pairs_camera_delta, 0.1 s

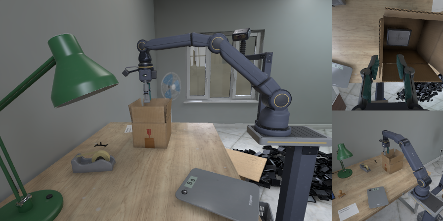R -86 -56 793, 3 96 29, 3 -29 96, 38. Camera 1261, -3 -97 -24

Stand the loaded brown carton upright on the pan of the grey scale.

position x=-3 y=+9 z=-17 rotation rx=+0.9 ry=+5.6 rz=+1.5
